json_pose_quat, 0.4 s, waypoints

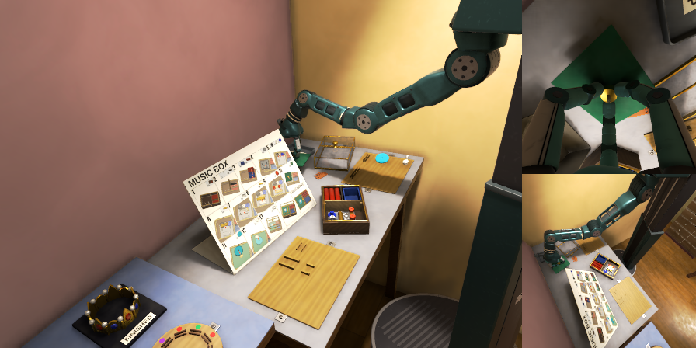R 651 176 71, 0 0 -100, -60 -80 0, 17, tips 0 -17 151, 14 8 151, -14 8 151. Base. Camera -433 956 734, 76 -44 -48, -54 -83 -10
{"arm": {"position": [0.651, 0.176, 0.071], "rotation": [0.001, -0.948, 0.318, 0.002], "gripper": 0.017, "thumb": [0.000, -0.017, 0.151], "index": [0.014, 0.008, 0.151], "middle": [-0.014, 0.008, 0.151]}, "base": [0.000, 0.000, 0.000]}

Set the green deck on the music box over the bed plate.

{"arm": {"position": [0.651, 0.177, 0.172], "gripper": 0.002, "thumb": [0.000, -0.007, 0.146], "index": [0.001, 0.001, 0.143], "middle": [-0.001, 0.000, 0.144]}}
